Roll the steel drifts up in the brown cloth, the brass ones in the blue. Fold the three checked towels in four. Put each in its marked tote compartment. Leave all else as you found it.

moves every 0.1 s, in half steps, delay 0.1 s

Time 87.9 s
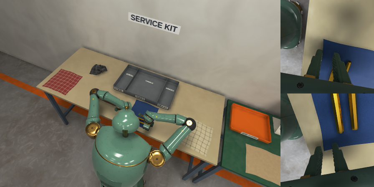C552 R536815406503600506541493591022e600744379 L491816426503600507541493591022e425766455

hold
hold
hold
R500508498 L500508500
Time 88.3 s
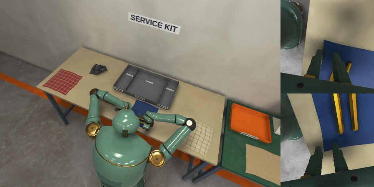C552 R536815406503600506541493591022e601744379 L491816426502600506541493591022e425766455

R500516498 L500516500
R500520498 L500520500
R500520498 L500518500
R500514498 L500514498
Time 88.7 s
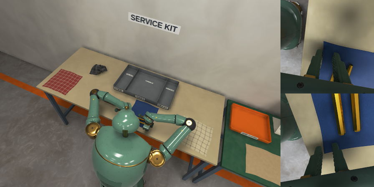C552 R536818406503600506541493591022e601746380 L491819426502600506541493591022e425768455

R500508498 L500510498
R500506498 L498506498
R500506500500500500496 L498506500500500500495
L500504502
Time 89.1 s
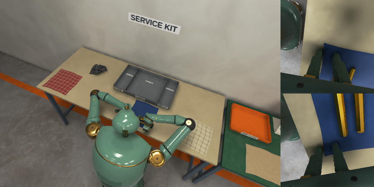C552 R536821406503600506540493591022e601747381 L491822426502600506541493591022e425770455

R501504504500500500495 L501504506500500500495
hold
R501502504500500500496 L501504506502500500495
R501502504 L503504507
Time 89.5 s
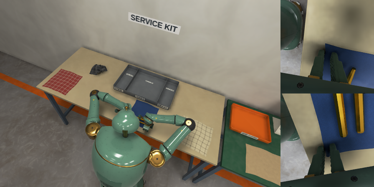C552 R536821406502600506540494591013e601748381 L491822426502600505541494591014e425771455

R503504505498500500497 L503502507500500500497
R503504505 L503502507
L501504506
R502504502 L501504504
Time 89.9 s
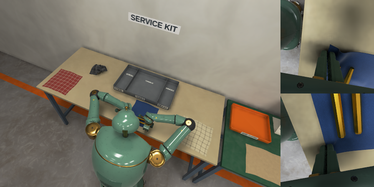C552 R537821407502600505540494591003e601748381 L492822427503600505541494591004e425771455

R502504502 L501504504
R502504502 L499504504500500502500
L500504502
hold
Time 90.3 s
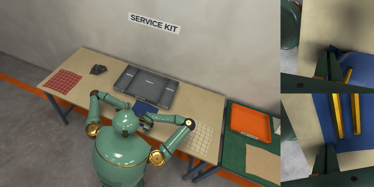C552 R537821407502600505540494591003e601748381 L492822428502600505541494591004e425771455

R502504500
R502502500498500502505 L500504502500500500503
R502498500 L500498502498500502500
R502492500498500502511 L500492500496500501511
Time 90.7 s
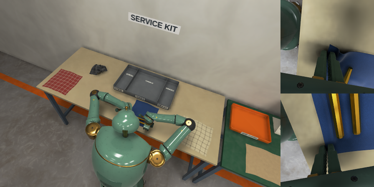C552 R537821408501600505540495591006e601748381 L492822428502600505541495591005e425771455

R500488500 L500488500
R498488500498500500510 L500488500500498500510
R500488500 L500490500
R502490502498500500500 L500490500498500502500
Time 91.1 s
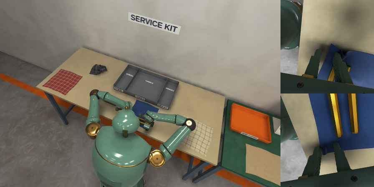C552 R537819408501600503540497592027e601747380 L492819428501600503540496591026e425769455

R500494500
hold
L500500500
hold
hold
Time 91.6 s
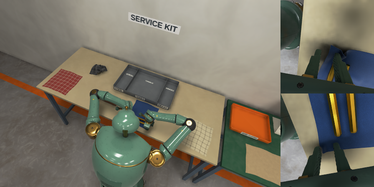C552 R537818408501600502540497591027e601747380 L492819428501600502541498591026e425768455

hold
R498502498 L500502502
R499504496 L501504506
R499506494 L503504509
R499506494 L503504509
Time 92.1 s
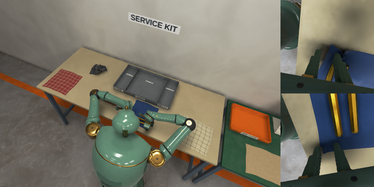C552 R537819407501600502540497591027e601747380 L492819429501600502541498591026e425769455

R499506496 L501508504
R498508498 L500510500
R498510500 L500510500
R500510500500500500495 L500508500500500500495
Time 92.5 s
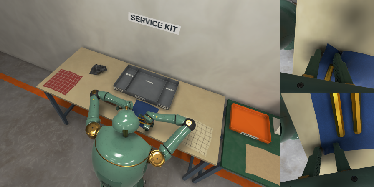C552 R537820407501600502540497591027e601748381 L493821430501600502541498591026e425770455

L498506498
R500502500500500500495 L498502498500500500493
L498502498
R502502502500500500495 L498502498498500500494
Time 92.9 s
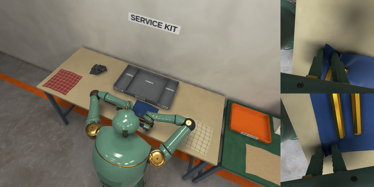C552 R537821407501600503540497591018e601748381 L492822430501600502541497591018e425771455

hold
R502502502500500502497 L498504498500500502497
hold
R502504502500500500497 L499502496500500500497
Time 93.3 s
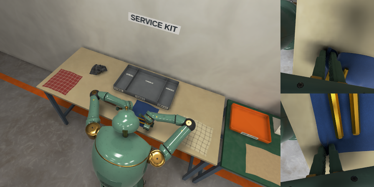C552 R537821408501600503540497591009e601748381 L492822430501600502541498591009e425771455

hold
R502504502 L498504498
hold
R502504502 L498504498
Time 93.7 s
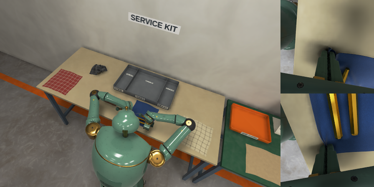C552 R537821408501600503540497591003e601748381 L492822430501600502541497591003e425771455

R502504502
hold
hold
hold
R502496502498502500500 L498494498498500502500
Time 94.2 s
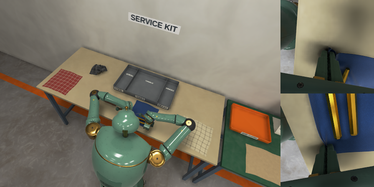C552 R537821408501600503540497592003e601748381 L492822430501600502541497591003e424771455

R503488507496500501500 L498486498
R503482507 L500480500498500502500
R501480504498500502500 L500480500496500501500
R503482509491502503500 L501482504493500503500
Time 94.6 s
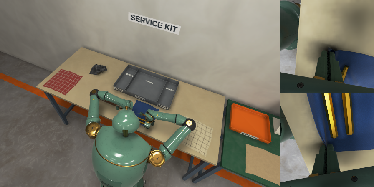C552 R538818410500600501540499592003e601748380 L492819430500600500541500591003e425769455

R504484513487500504500 L503484509489500504500
R506488513485500506500 L504486511487500504500
R506488513485500506500 L504488511487500504500
R506490513485500506500 L506492513487500504500
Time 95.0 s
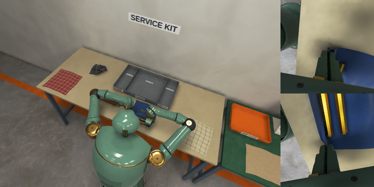C552 R539815412496600491541510591003e601747380 L493816432497600492541508591003e425767455

R506494515485500506500 L506496515487500506500
R506498515485500506500 L506498515489500506500
R506498515487500506500 L506498515489500504500
R506500513485500506500 L504500515487500504500
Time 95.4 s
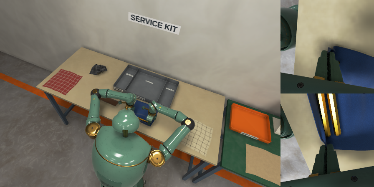C552 R540814416492598480540522589003e600749382 L494815435493598483540518590003e427767455

R506502513483500505500 L504504513487500506500
R506506515483500505500 L506506515487500506500
R504506513485500508500 L506506515489500504500
R504504513487500506500 L504504513491500505500
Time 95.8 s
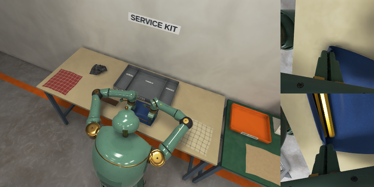C552 R542815419487594467538535586003e598751385 L496816438489596473539529587003e429768455

R504504511487500504500 L504504511491500505500
R504506511487500504500 L504504511491500503500
R504504511489502504500 L503506509493500503500
R501502504493500503500 L501502506496500501500
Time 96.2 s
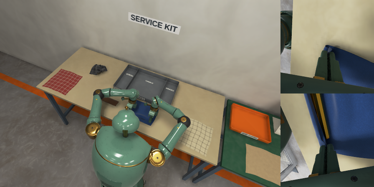C552 R543816422483589458537545582003e596753389 L497817441487593467538536585003e432769455

R500500500
R500500498500500500500
L500500498
hold
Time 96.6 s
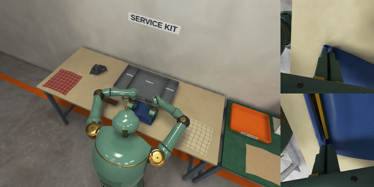C552 R543816422482588457536547581003e595754390 L497817442486593465538537585003e432769455

hold
hold
R501500504498500500500 L501500504
R504502511496500501500 L502502511
R506502513496500501500 L504502513e506510499
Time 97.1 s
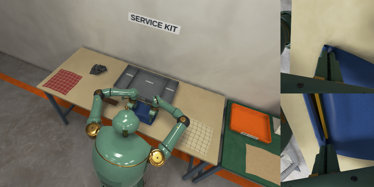C552 R543816423482588456536547580003e594754390 L497817442486593465538537585003e433769456

R504502511498500502500 L504502511
R503502509 L503504509
R505504509498500500500 L503506509
R504504511 L504506511
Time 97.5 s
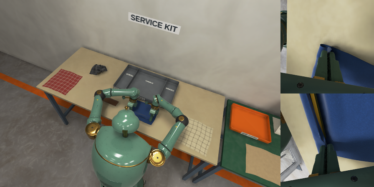C552 R544817425481587454536550579003e593755391 L498818444486593465538537585003e434771455

R503504509 L503504509
hold
L500500500
hold
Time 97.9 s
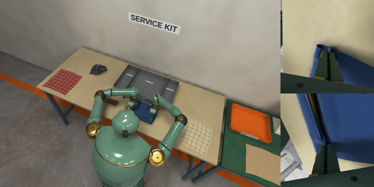C552 R545818427481586453535550579003e591755393 L499819446486593465538537585003e435772455

hold
R502500502513500496506 L500500502509500497505
R501500504524500492511 L499500504515500494511
R500500502526500490500 L502498502517500495500
